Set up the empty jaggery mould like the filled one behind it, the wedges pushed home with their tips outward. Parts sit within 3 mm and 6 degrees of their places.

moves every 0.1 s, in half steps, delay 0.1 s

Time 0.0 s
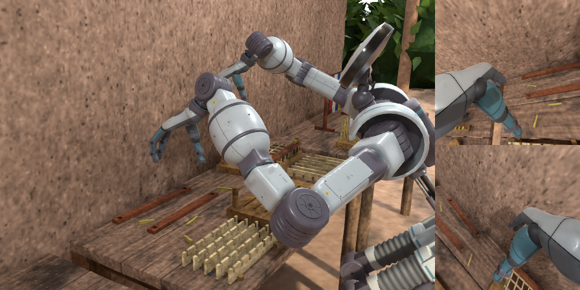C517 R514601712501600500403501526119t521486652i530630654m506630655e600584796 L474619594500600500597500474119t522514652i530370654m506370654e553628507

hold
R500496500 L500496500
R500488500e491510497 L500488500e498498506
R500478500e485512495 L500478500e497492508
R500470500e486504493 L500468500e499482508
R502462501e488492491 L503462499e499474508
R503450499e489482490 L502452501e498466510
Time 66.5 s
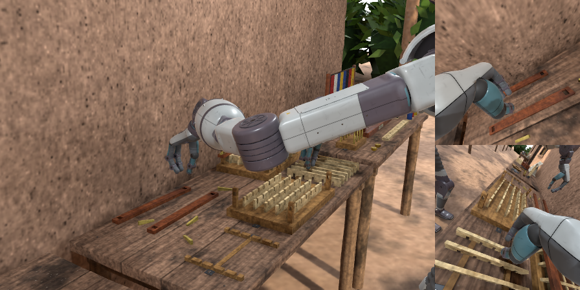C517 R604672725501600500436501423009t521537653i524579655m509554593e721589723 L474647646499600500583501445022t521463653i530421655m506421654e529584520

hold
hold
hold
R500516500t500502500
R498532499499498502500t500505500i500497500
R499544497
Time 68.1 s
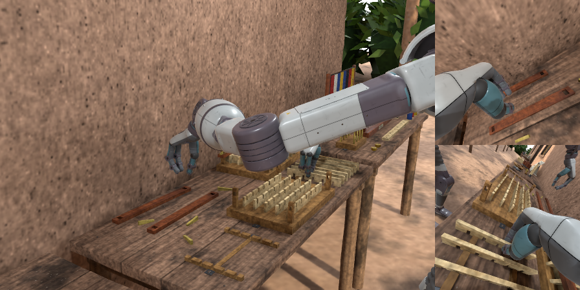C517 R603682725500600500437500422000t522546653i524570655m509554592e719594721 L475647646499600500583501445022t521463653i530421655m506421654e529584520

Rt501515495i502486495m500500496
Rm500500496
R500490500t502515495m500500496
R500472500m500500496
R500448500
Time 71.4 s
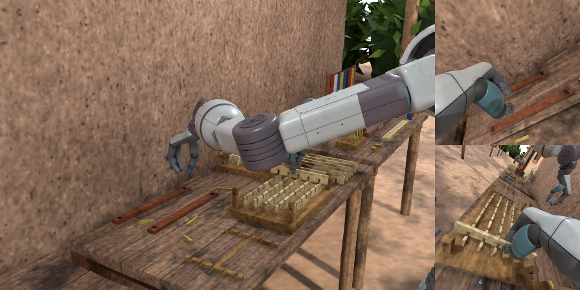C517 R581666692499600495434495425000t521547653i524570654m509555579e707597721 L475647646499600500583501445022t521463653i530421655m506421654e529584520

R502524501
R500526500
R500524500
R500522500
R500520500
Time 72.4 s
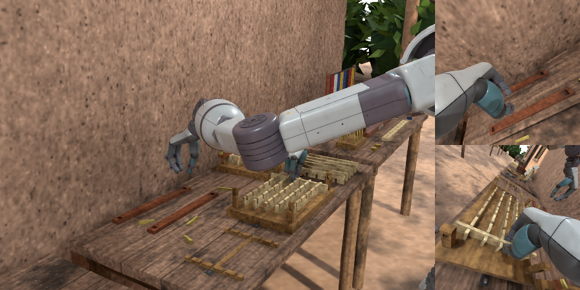C517 R581675692499600495434495425000t521547653i524570654m509555579e706601719 L475647646499600500583501445022t521463653i530421655m506421654e530584520

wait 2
Rt502507498i501493498
Rt499500500i500499500
Rt500499500i500501500
hold
Rt501500500i500501500
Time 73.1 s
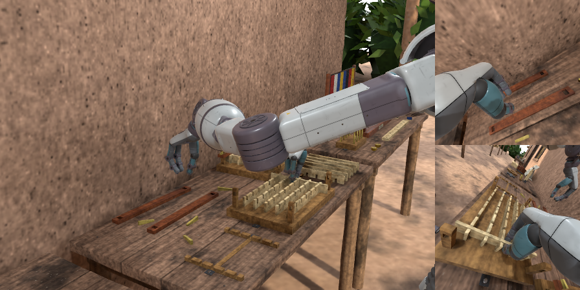C517 R581676692499600495434495425000t521546653i524571655m509555579e706601719 L475647646499600500583501445022t521463653i530421655m506421654e530584520

Rt501499500i500501500
Rt500495500i499505500m500500501
Rt500491500i499508500m500497504
Rt500493500i499506500m500499509
Rm500499506
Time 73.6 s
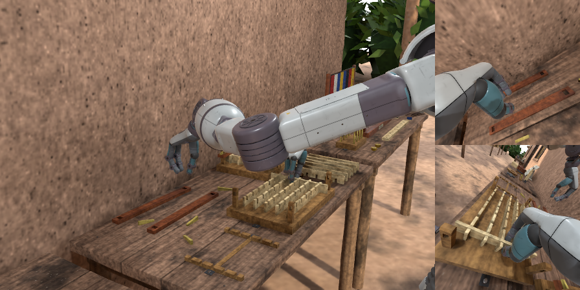C517 R581676692499600495434495425006t521539653i523578655m509553582e706601719 L475647646499600500583501445022t521463653i530421655m506421654e529584520

Rm500500504
Rm500500503
R500498500
R500496500m500500503
R501486503m500500503
R503472503
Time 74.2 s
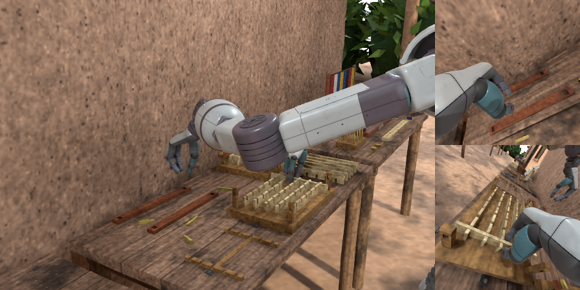C517 R581675692499600495434495425009t521537653i523579655m509553590e706601719 L475647646499600500583501445022t521463653i530421655m506421654e529584520

R510464514m500501502
R519470530m500501502
R532478548
R541484562
R547488570503498499500
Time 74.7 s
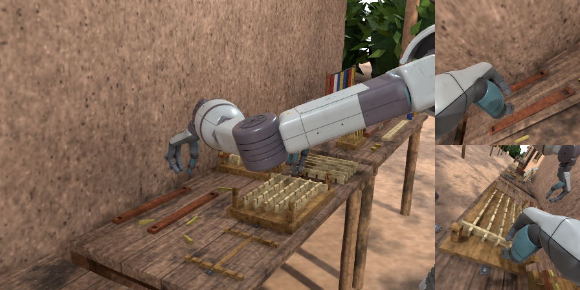C517 R586668699499600495434495425009t521537653i523579655m509554593e710596721 L474647646499600500583501445022t521463653i530421655m506421654e529584520

R547490575e533470510
R547498575505496498500e529470508
R549504577505496498500e527474508
R549514575505496498500
R550524573503498497500
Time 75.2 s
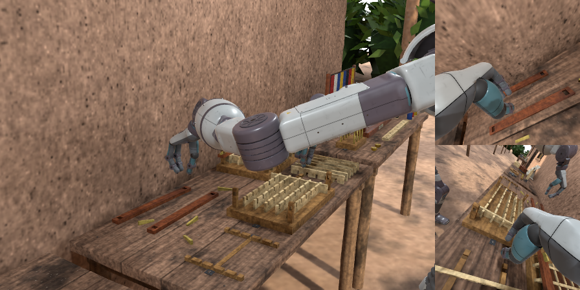C517 R598667718499600498436498423009t521537653i523579655m509554593e718590723 L474647646499600500583501445022t521463653i530421655m506421654e530584520

R543528569
R536532558
R528532540
R515526524
R505516510
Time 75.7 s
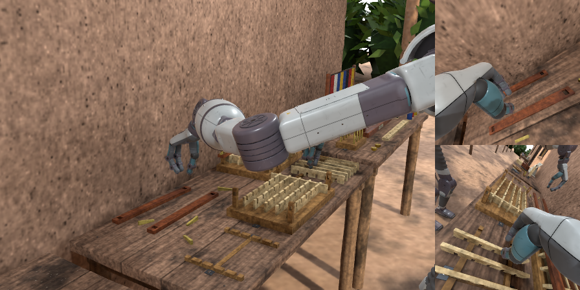C517 R608674732500600499437499422009t521537653i523579655m509554593e722589723 L475647646499600500583501445022t521463653i530421655m506421654e530584520

R501508503
hold
hold
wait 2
R500510500t500503500i500497500
R502520501502500501500t500504500i501495500
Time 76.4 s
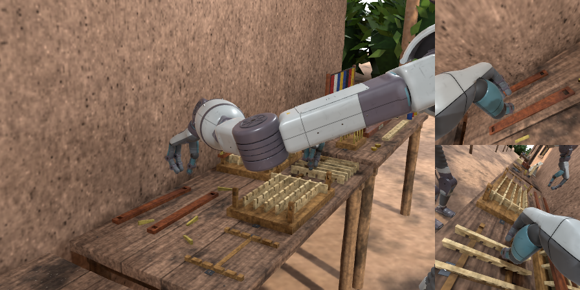C517 R608676733501600499437500422009t521537653i523579655m509554593e722590723 L475647646499600500583501445022t521463653i530421655m506421654e530584520

R503528499t500504500
R502524501t500504500i501495500
R500518500t500503500i500495500
R499510502t500503500i500495500
R500504500t500503500i501495500
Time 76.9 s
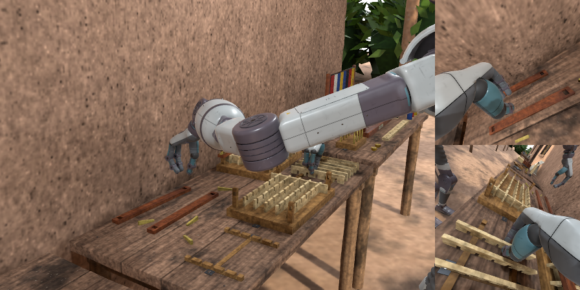C517 R609681733500600500437500422000t522543653i524572655m509554593e721592722 L475647646499600500583501445022t521463653i530421655m506421654e530584520

Rt500504500i501495500
Rt500502499i500497499
Rt501508497i501491496m500500497
Rt501514495i502486494m500499496
Rt502515495i503485494m500499496
